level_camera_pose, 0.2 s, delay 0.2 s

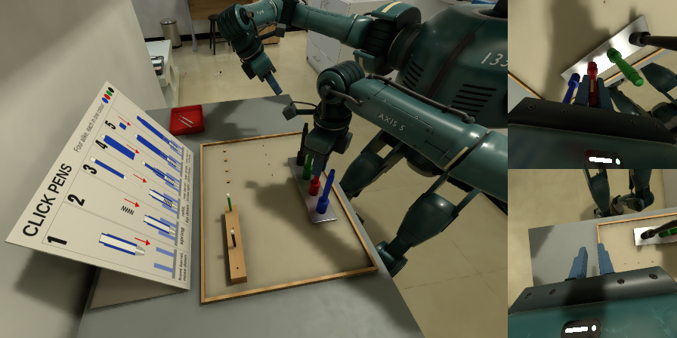R 54 323 644, 51 85 14, 26 0 -97, 20. L 140 395 381, -1 100 0, 62 0 79, 13. Base. Camera 503, -2 72 70, 100 3 0
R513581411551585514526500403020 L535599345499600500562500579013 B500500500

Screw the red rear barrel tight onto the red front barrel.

L535599345499600500554501584008
